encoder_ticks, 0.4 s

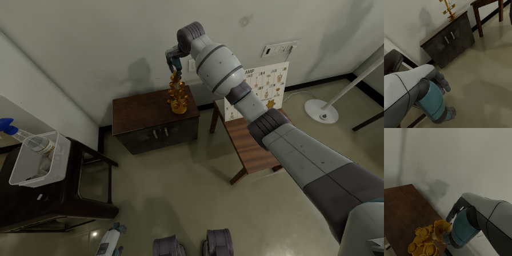R joints 84 13 -37 79 33 -74 7, 918 -2 708, 1 0 -100, 88 47 1, 16, tips 21 34 153, 25 84 155, 9 56 82. L joints -22 15 9 116 21 -23 -4, 200 339 336, -1 0 -100, -100 0 1, 45, tips 21 -25 153, 30 -91 154, 6 -91 154. Torso joints 280. Base. Head -7 58. Camera 246 -8 1214, 52 -6 -85, -12 -99 0
3005,2199,1623,2951,2427,1202,2125,16,21,34,153,25,84,155,9,56,82,1796,2213,2153,3369,2287,1789,1999,45,21,-25,153,30,-91,154,6,-91,154,280,0,0,2048,1969,2709

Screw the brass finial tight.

3005,2199,1623,2951,2426,1202,2125,1,4,45,153,41,73,154,9,56,85,1796,2213,2153,3369,2287,1789,1999,46,21,-25,153,30,-91,154,6,-91,154,280,0,0,2048,1971,2709
